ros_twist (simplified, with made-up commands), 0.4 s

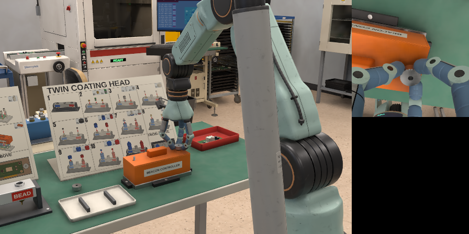R 434 -140 949, -1 0 -100, -56 -83 0, 19, tips 0 -17 146, 16 4 145, -12 16 145. Base. Camera -362 715 1394, 66 -70 -29, -73 -69 0

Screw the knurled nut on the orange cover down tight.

twist: {linear: {x: 0.000, y: -0.002, z: -0.002}, angular: {x: 0.00, y: 0.00, z: -0.21}}
gripper: {position: 0.004}
thumb: {thumb_x: 0.000, thumb_y: -0.005, thumb_z: 0.001}
index: {index_x: 0.011, index_y: -0.008, index_z: 0.004}
middle: {middle_x: 0.000, middle_y: 0.017, middle_z: 0.004}
cmd_vel: {linear: {x: 0.000, y: 0.000}, angular: {z: 0.000}}
